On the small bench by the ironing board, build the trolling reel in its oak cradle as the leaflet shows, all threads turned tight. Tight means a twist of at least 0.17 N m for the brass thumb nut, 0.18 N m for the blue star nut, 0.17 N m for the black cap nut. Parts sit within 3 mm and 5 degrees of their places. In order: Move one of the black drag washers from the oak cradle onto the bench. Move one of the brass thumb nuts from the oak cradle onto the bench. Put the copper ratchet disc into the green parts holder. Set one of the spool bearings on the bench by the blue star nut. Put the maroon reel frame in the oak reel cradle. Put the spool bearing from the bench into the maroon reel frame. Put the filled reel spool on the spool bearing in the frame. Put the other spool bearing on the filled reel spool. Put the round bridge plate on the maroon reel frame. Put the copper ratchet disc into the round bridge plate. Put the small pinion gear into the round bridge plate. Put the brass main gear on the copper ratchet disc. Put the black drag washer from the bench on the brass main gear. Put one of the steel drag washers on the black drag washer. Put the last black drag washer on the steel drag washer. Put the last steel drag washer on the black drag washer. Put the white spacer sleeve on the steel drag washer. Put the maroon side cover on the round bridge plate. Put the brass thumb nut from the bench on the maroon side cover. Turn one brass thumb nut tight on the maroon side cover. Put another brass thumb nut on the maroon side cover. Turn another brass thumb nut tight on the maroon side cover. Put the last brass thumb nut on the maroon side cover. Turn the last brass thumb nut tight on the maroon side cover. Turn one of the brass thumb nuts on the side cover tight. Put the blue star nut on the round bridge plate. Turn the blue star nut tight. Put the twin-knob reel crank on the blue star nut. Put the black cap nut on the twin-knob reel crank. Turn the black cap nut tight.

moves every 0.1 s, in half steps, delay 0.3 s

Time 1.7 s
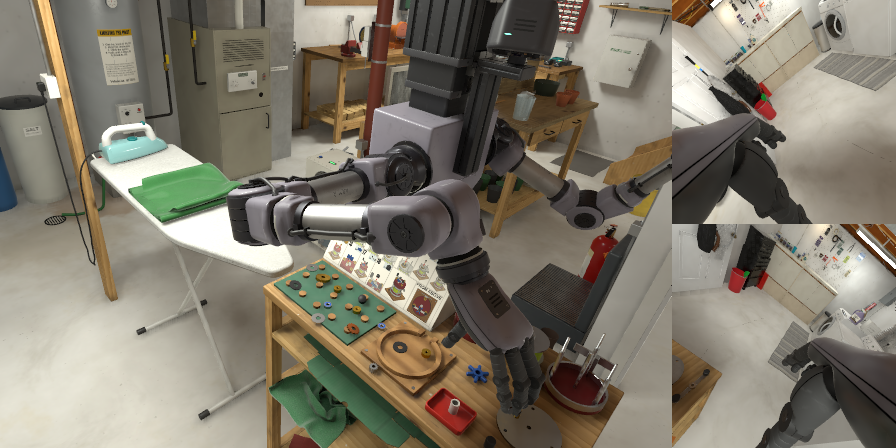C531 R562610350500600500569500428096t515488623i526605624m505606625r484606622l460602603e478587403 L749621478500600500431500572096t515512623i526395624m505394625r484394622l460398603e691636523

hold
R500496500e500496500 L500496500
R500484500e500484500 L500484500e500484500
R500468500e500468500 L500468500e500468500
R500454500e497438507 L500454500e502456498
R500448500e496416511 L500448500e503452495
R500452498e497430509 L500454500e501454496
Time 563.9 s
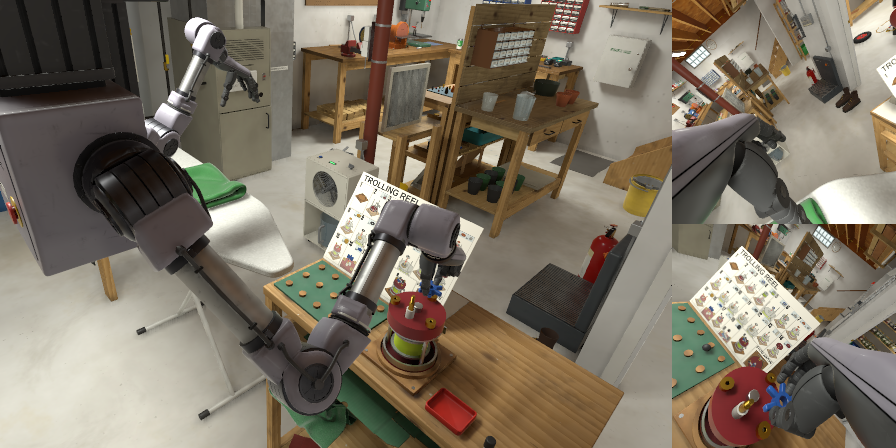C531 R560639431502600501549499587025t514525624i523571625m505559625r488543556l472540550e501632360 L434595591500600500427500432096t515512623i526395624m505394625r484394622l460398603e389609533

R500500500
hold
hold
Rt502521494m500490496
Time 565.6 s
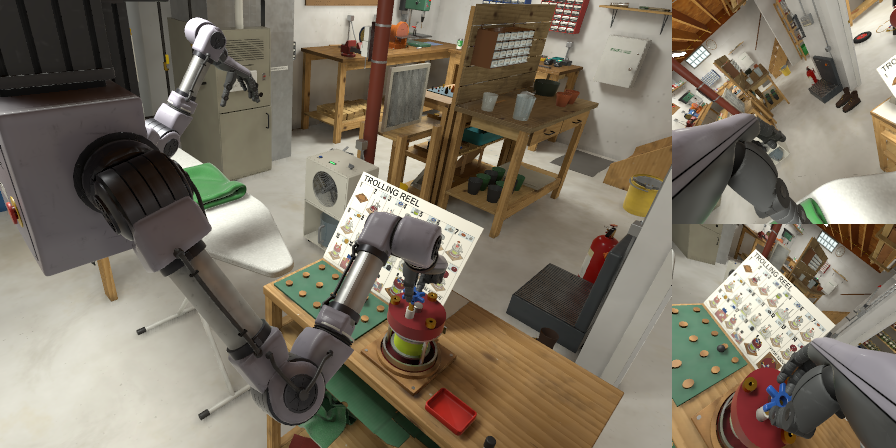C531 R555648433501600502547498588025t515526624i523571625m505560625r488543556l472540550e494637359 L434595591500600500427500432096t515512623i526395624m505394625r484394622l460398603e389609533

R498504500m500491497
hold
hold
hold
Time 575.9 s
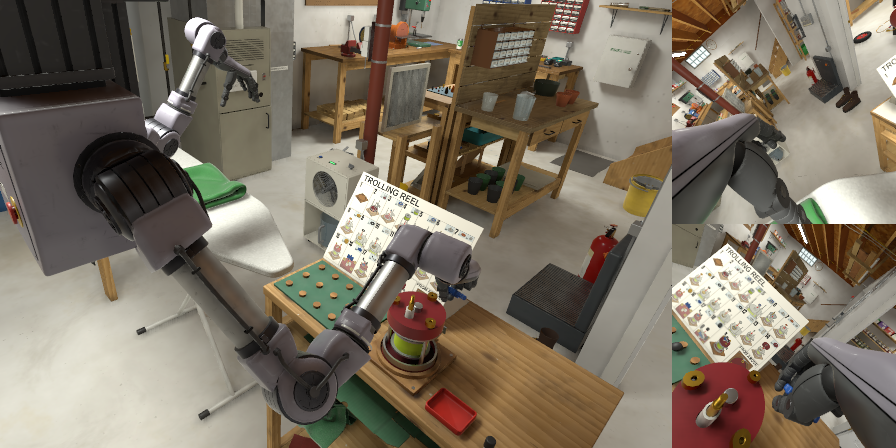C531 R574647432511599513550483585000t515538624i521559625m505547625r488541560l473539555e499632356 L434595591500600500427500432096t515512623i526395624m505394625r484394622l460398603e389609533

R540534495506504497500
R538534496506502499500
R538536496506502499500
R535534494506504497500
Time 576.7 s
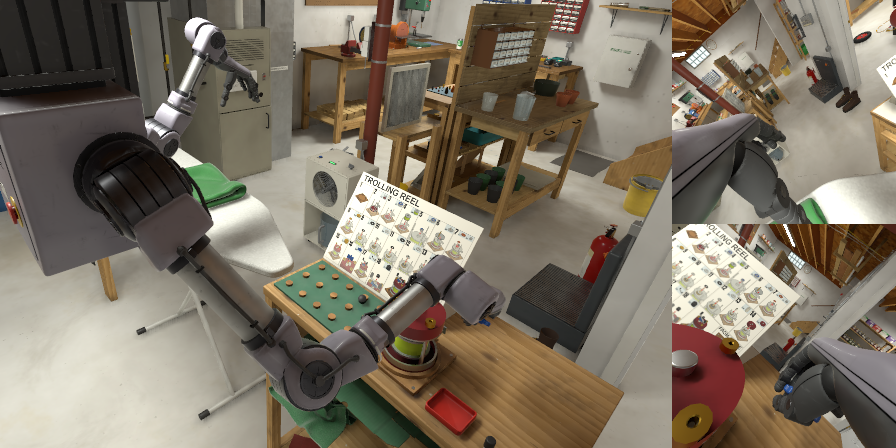C531 R590662430514597520553476581000t516539623i521557625m505547625r488542559l473539554e501632362 L434595591500600500427500432096t515512623i526395624m505394625r484394622l460398603e389609533

R520548497
R518548499502502498500
R512548500
R506550499
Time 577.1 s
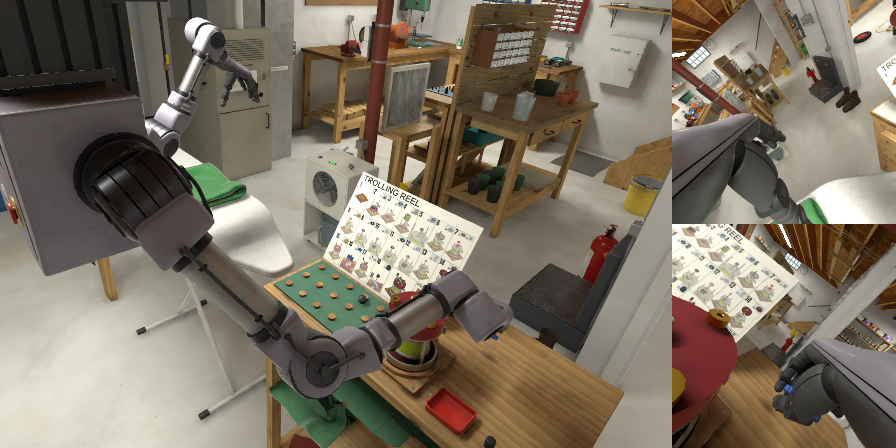C531 R596671429514596522554473580000t516539623i521557625m505547625r488542559l473539554e503631367 L434595591500600500427500432096t515512623i526395624m505394625r484394622l460398603e389609533

R502548500
R500550500
R502548500
R502546500
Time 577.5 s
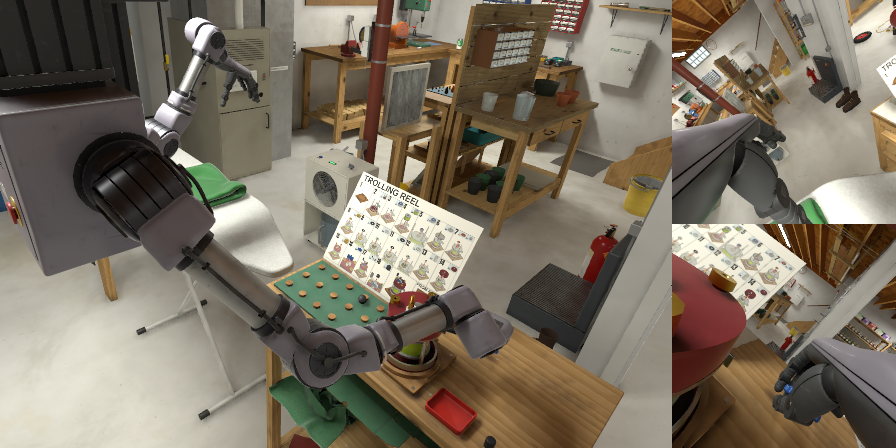C531 R599681429515596523554473580000t516539623i521557625m505547625r488542559l473539554e504631372 L434595591500600500427500432096t515512623i526395624m505394625r484394622l460398603e389609533

R500536500
R498526500
R500520498
R500516500
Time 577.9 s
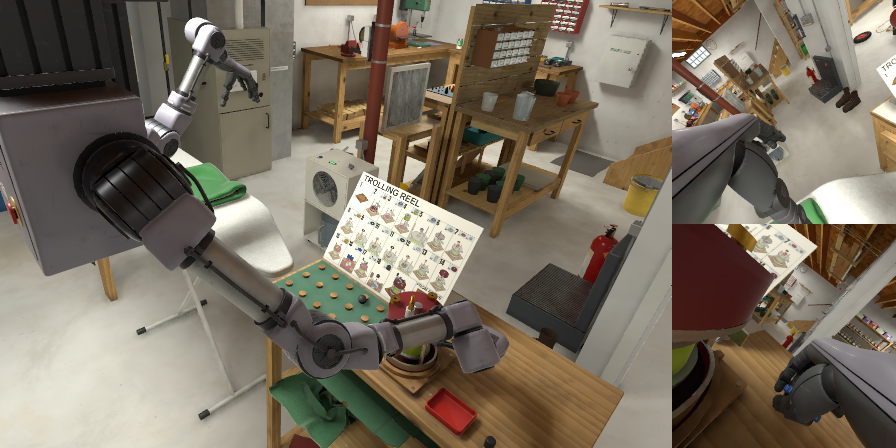C531 R599691429515596523554473580000t516539623i521557625m505547625r488542559l473539554e505631376 L434595591500600500427500432096t515512623i526395624m505394625r484394622l460398603e389609533

R500512502
R500510500
hold
R502502500
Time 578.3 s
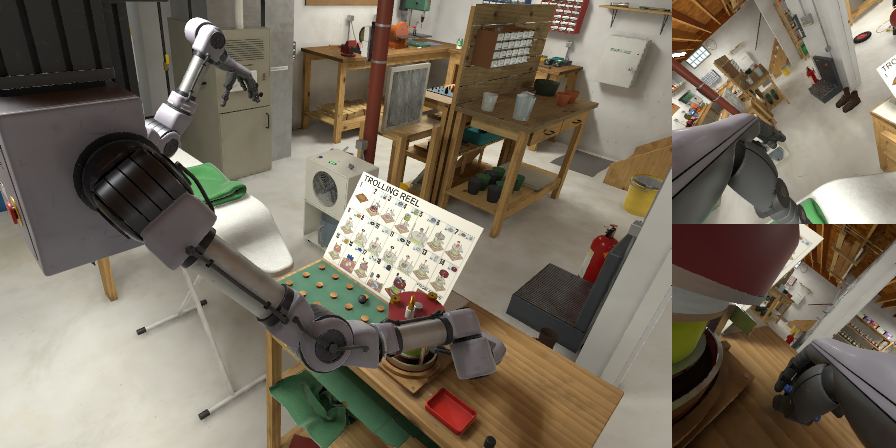C531 R599695429515596523554473580000t516539623i521557625m505547625r488542559l473539554e506630379 L434595591500600500427500432096t515512623i526395624m505394625r484394622l460398603e389609533

hold
hold
Rm500498499
Rt500501500m500499500
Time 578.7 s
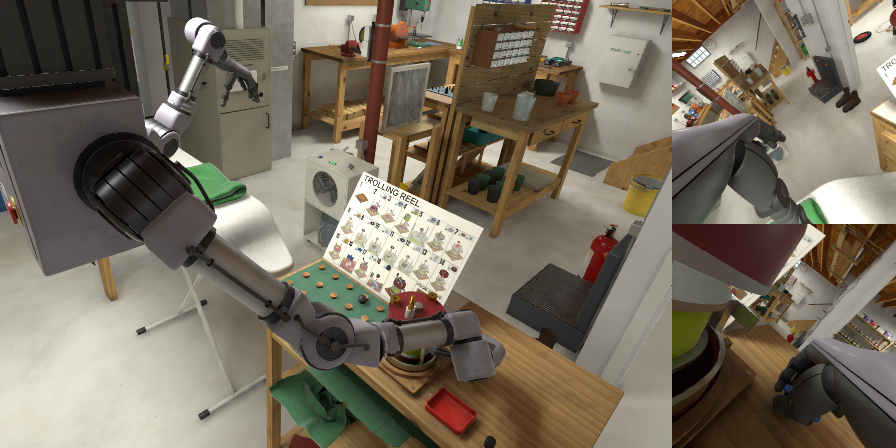C531 R599696429515596522554473580000t516539623i521557625m505547625r488542559l473539554e506629380 L434595591500600500427500432096t515512623i526395624m505394625r484394622l460398603e389609533

Rt500499500m500501500
Ri500501500
Rt500499500i500502500m500501500
Rt500499500m500501500
Rt500497500i500504500m500504500
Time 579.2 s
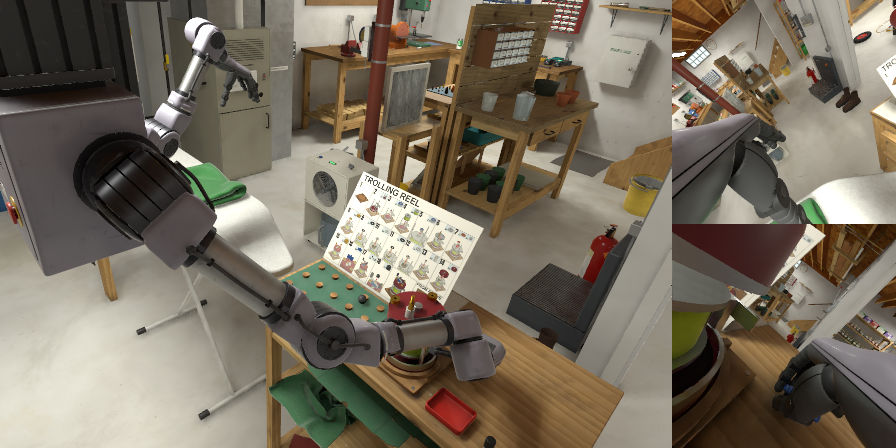C531 R599696429515596522554473580000t516539624i521557625m505547625r488542559l473539554e506629380 L434595591500600500427500432096t515512623i526395624m505394625r484394622l460398603e389609533

Rt500494500i500505500m500508499r500499502l500500502
Rt500494501i500503501m500513500r500499504l500499503
Rt500495501m500515500r500499505l500499504
Rt499495501m500509500r500499504l500499503
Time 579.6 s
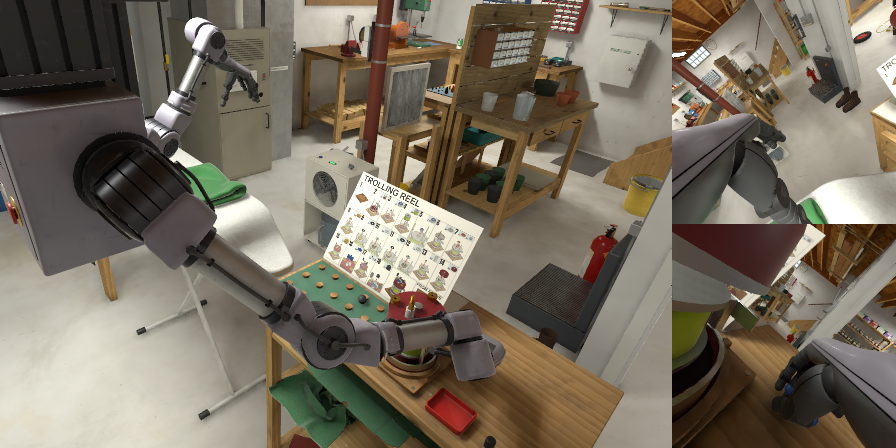C531 R599696429515596522554473580004t516536624i522561625m505550625r488542559l473539554e506629380 L434595591500600500427500432096t515512623i526395624m505394625r484394622l460398603e389609533

Rt499492501i500501500r500499503l500500502
Rt499491501l500500502
Rt499491501m500500501r500500501l500500501
Rt499490501i500502500m500501501
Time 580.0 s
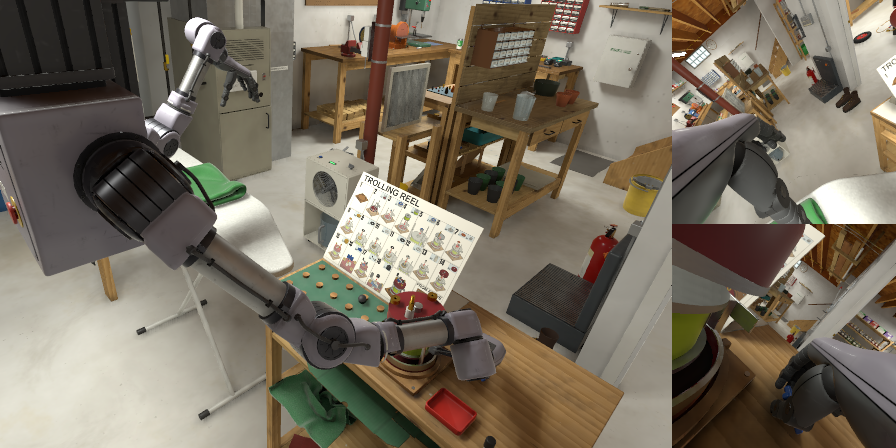C531 R599696429516596523554473580016t516532624i522563626m505564625r489540564l473537558e506629380 L434595591500600500427500432096t515512623i526395624m505394625r484394622l460398603e389609533

R498502498t499489501i500503500m500502501
Rm500502500
Rt499491500
Rt499490500i500502500m500502500
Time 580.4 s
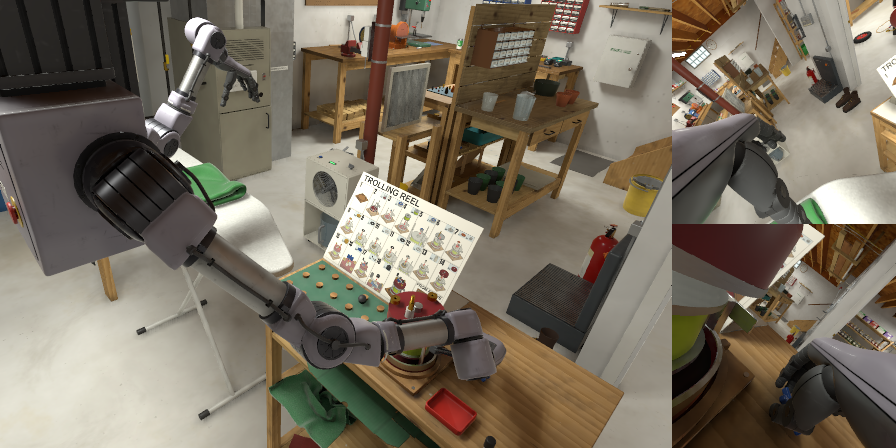C531 R599696430516596523554473580022t515528624i522565626m505565626r489540566l473537559e506629380 L434595591500600500427500432096t515512623i526395624m505394625r484394622l460398603e389609533

Rt499489500i500503500m500503500
R498504498t500489501m500503500
Rt500488501i500504500m500504500
R496504499
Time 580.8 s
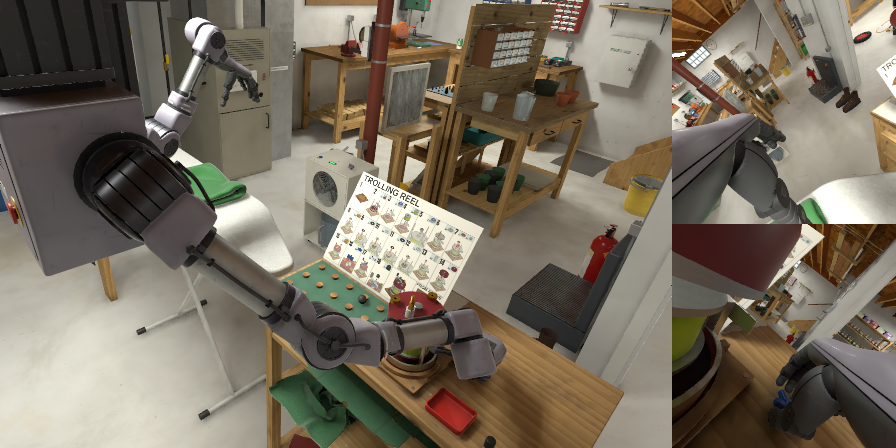C531 R599696429516596523554473580030t515523624i522567626m505567626r489540566l473537559e506629380 L434595591500600500427500432096t515512623i526395624m505394625r484394622l460398603e389609533

R496504499t500486500i500505500m500505500
hold
hold
R495506497t500490500i500502500m500503500
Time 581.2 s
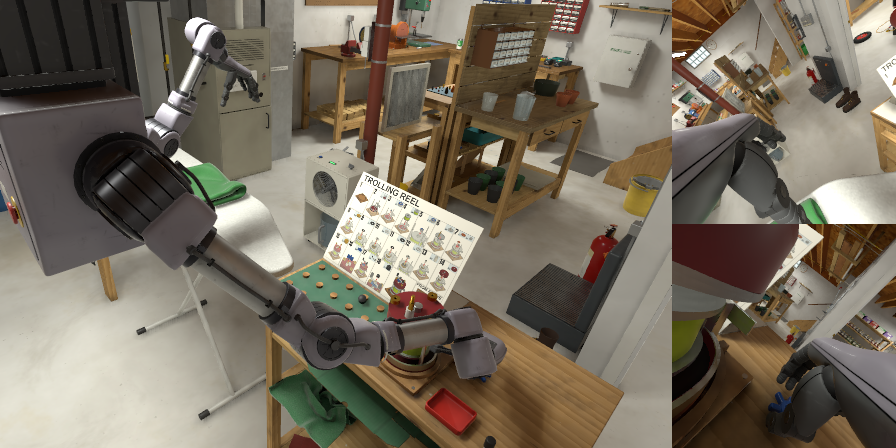C531 R599695430516596523554473580039t515518624i523572626m505571626r489540566l473537559e506629380 L434595591500600500427500432096t515512623i526395624m505394625r484394622l460398603e389609533

Rt500489500i500503500m500503500
Rm500503500
R498506498t499488500i500504500m500504500
hold
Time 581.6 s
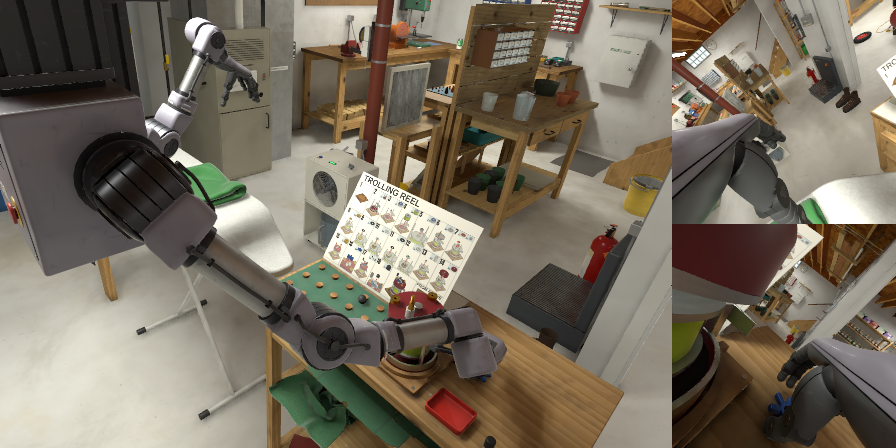C531 R599695430516596522554473580048t515512624i523575626m505576626r489540566l473537559e506630379 L434595591500600500427500432096t515512623i526395624m505394625r484394622l460398603e389609533

R495504497
Rt499492499
R495506497502500500500
Rt499496500
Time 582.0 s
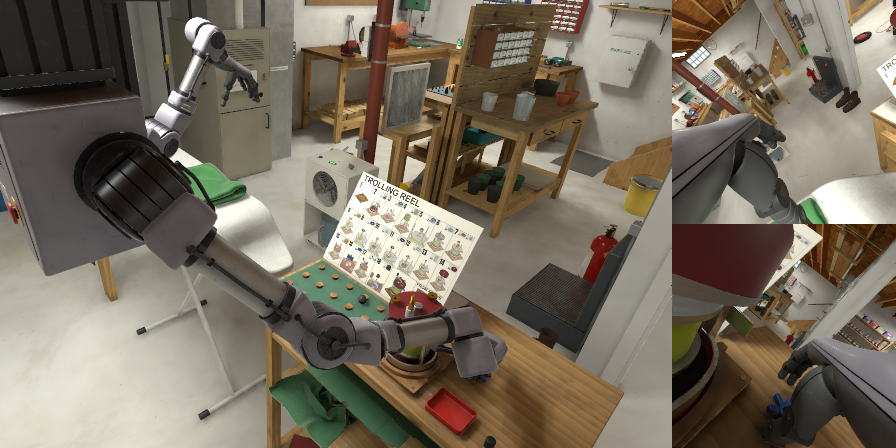C531 R599694430515596522554473580057t515508624i523579626m505580626r489540566l473537559e506629380 L434595591500600500427500432096t515512623i526395624m505394625r484394622l460398603e389609533

Rt499498500i500501500
Rt499499500
Rt499500500
R498502498t500501500
R498486498
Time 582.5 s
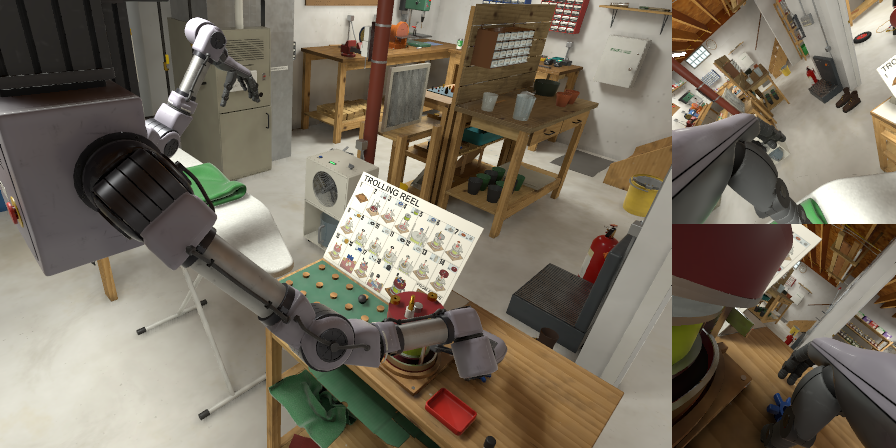C531 R599694429516596523554472579059t515506624i523580626m505580626r489540566l473537559e506630379 L434595591500600500427500432096t515512623i526395624m505394625r484394622l460398603e389609533

R498466498t500502501i500498500m500498500
R495454497496492501500t500506501i500497500m500497500
R493456493492484501500t500506500
R488472490489476504500
R485490486487472506500t500504500
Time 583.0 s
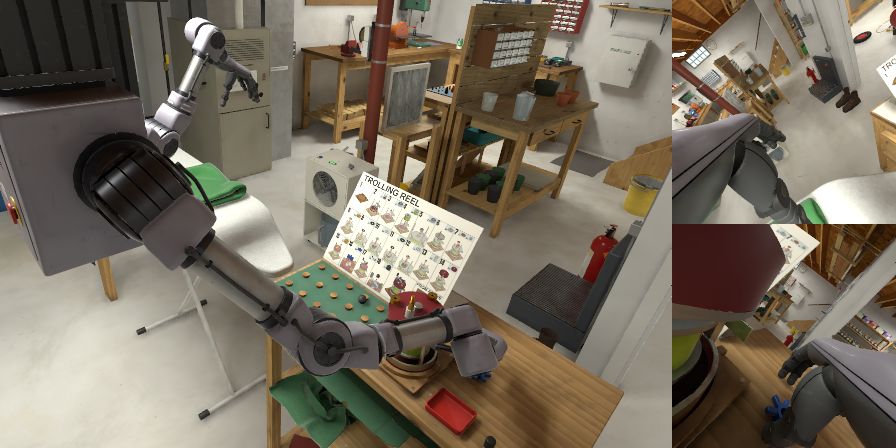C531 R599691429515596523554472579058t515507624i523580626m505580626r489540566l473537559e505631377 L434595591500600500427500432096t515512623i526395624m505394625r484394622l460398603e389609533

R485500486487470506500t500501500i500499500m500499500
R485502484487470504500t501506499i500497499m500497499r500500499l500500499
R483502485485470505500t500502500i500500499m500500499r500500501l500500501
R484502487485470507500i500501500m500501500l500500501
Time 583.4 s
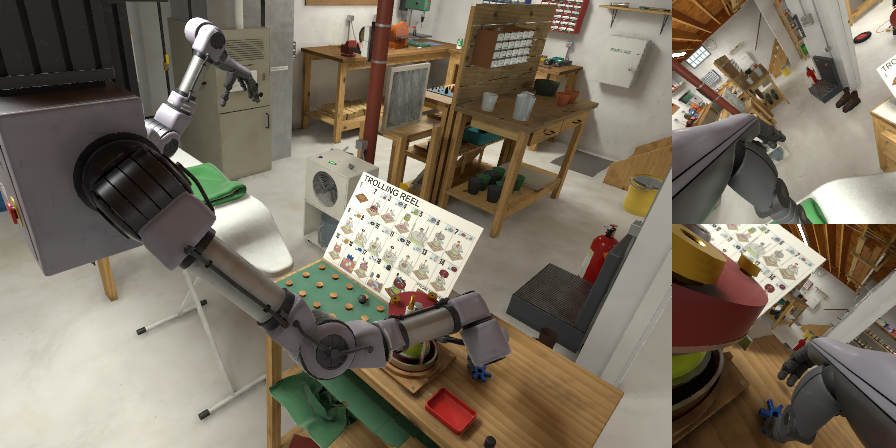C531 R596685427510598517542480589049t515513624i523578626m505577626r489540566l473537559e507628375 L434595591500600500427500432096t515512623i526395624m505394625r484394622l460398603e389609533

R484502489485470507500r500500501l500500501
R486502488487472504500
R488502490489478504500
R491500493492484503500
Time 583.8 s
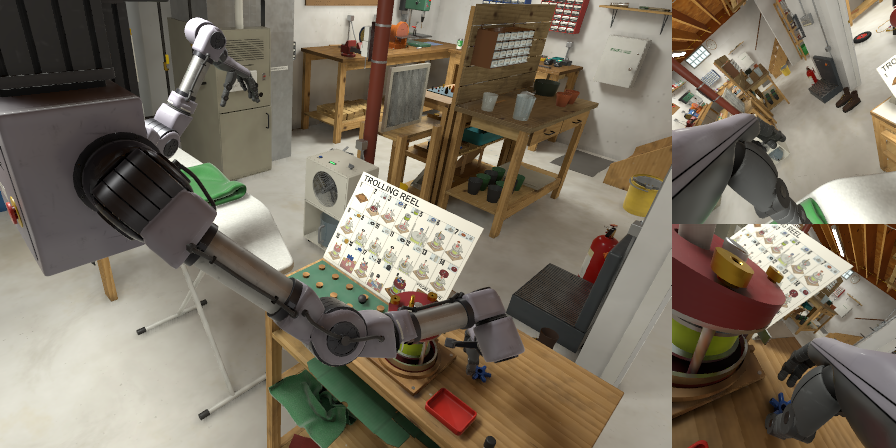C531 R593686423504600509522491597045t515516624i523577625m505577625r489540566l473537560e511624378 L434595591500600500427500432096t515512623i526395624m505394625r484394622l460398603e389609533

R495498497496492503500
hold
hold
R500500500
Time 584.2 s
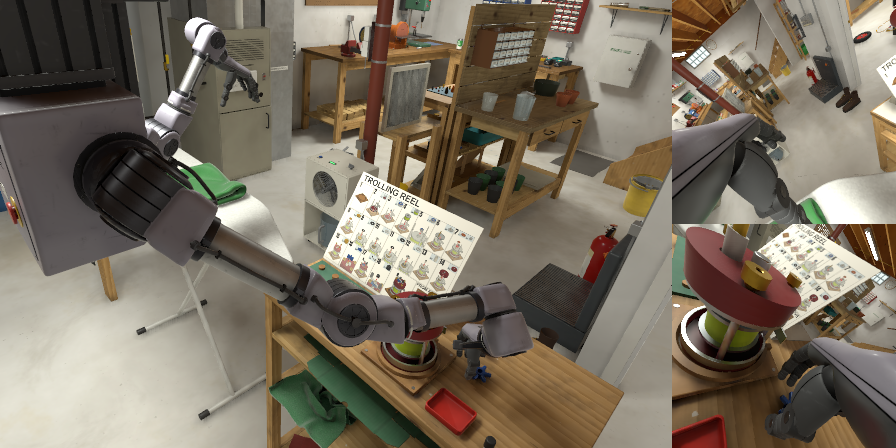C531 R590686421501600501505499600047t515516625i523578626m505577625r489540567l473537560e515619383 L434595591500600500427500432096t515512623i526395624m505394625r484394622l460398603e389609533

hold
B504492500
B510478500
B516462500
B519454499
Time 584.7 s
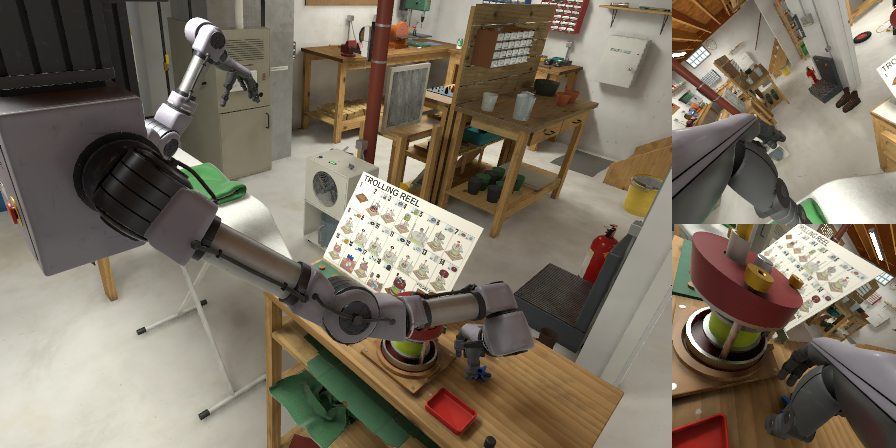C531 R590686421500600501505499600047t515516625i523578626m505577625r489540567l473537560e515618383 L434595591500600500427500432096t515512623i526395624m505394625r484394622l460398603e389609533

B519452499
B517460500
B512473500
hold
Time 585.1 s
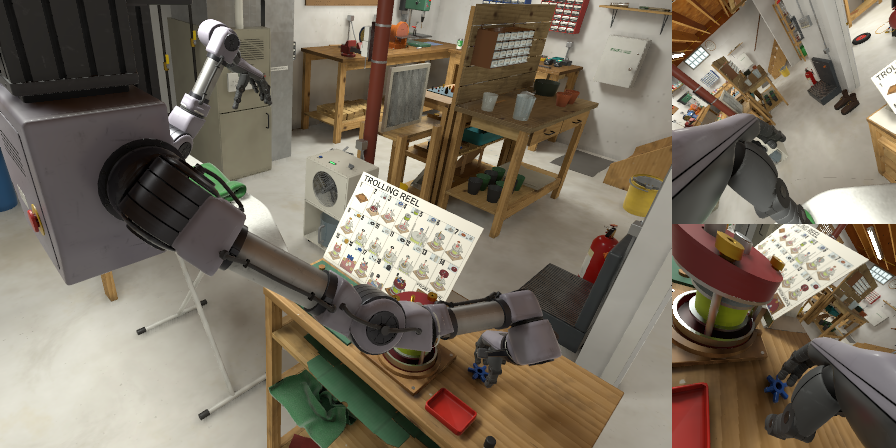C531 R603686415500600501505499600047t515516625i523578626m505577625r489540567l473537560e528618378 L447595585500600500427500432096t515512623i526395624m505394625r484394622l460398603e402609528

hold
hold
hold
hold
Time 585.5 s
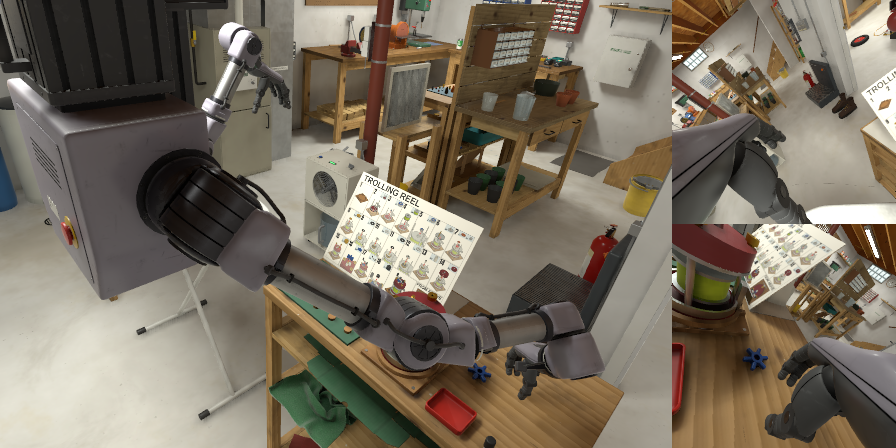C531 R616686409500600501505499600047t515516625i523578626m505577625r489540567l473537560e541618372 L460595580500600500427500432096t515512623i526395624m505394625r484394622l460398603e415609522

hold
R485496519
R468492540
R446490564500498500500
